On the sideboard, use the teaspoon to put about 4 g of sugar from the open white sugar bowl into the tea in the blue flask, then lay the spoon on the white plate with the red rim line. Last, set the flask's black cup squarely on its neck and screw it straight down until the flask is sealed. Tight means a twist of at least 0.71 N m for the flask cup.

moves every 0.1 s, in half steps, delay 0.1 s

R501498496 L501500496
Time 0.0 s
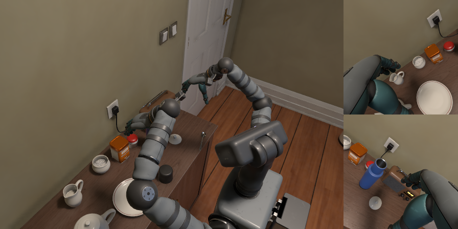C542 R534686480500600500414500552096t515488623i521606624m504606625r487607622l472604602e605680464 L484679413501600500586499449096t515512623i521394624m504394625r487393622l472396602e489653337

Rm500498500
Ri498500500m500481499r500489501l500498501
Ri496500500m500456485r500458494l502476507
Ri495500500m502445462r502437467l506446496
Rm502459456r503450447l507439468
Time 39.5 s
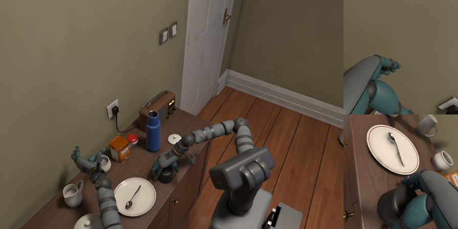C542 R505774439500600500405500468096t515490624i521603625m504603625r487604622l472602603e591717468 L420730436502525597600500498096t515512623i521394624m504394625r487393622l473399604e474725328

Ri500497500
Rt499505500i500498500m500495500r500495500l500498501
Rt499503500m500495500r500495500l500496502
Rt500503500m500495500r500495500l500496502
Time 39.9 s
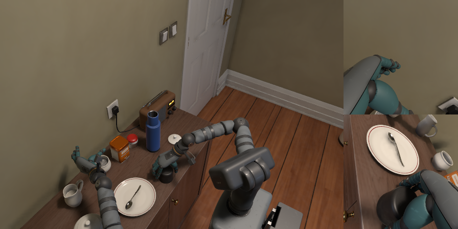C542 R505774439500600500405500468084t515497625i520595627m504597625r487598622l473598605e590717468 L420730436502525597600500498096t515512623i521394624m504394625r487393622l473399604e474725328

Rt500504500i501505498m500495500r500495500l500495502
Ri501509498m500495500r500495500l500495502
Rt500503500m500495500r500495500l500497501
Rt500503500i500507498m500495500r500495500l500496502
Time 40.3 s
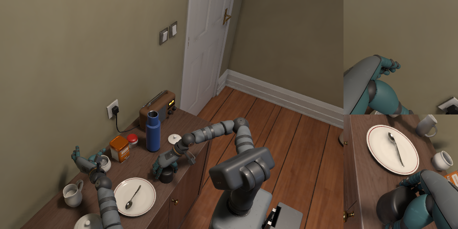C542 R505774439500600500405500468079t515501625i521600626m504591625r487591622l473592608e590717468 L420730436502525597600500498096t515512623i521394624m504394625r487393622l473399604e474725328

Rt500504500m500495500r500495500l500492501
Rm500495500r500495500
Rt500507500i500496501m500498500r500503500l500503499
Rt501529498i499485504m500493499l500508499
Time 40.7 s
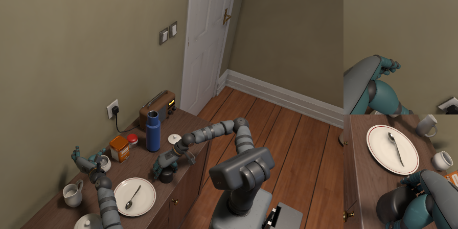C542 R505774439500600500405500468077t515503625i521602625m504588626r487586622l473586609e590717468 L420730436502525597600500498096t515512623i521394624m504394625r487393622l473399604e474725328

Rt503548490i499475504m500487498
Rt503550487i499475502m500481497
Rt503549485i499475501m501476496r500499500l500499500
Ri499476500r500497500l500497501
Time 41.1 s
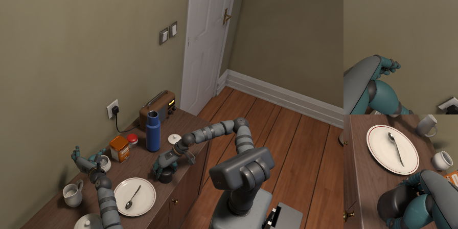C542 R505774439500600500405500468067t516510625i521592628m503590625r487591622l473593608e590717468 L420730436502525597600500498096t515512623i521394624m504394625r487393622l473399604e474725328

Rt503550484i500479500
Rt502550484m501476496
hold
R501496496 L508500500500502500500
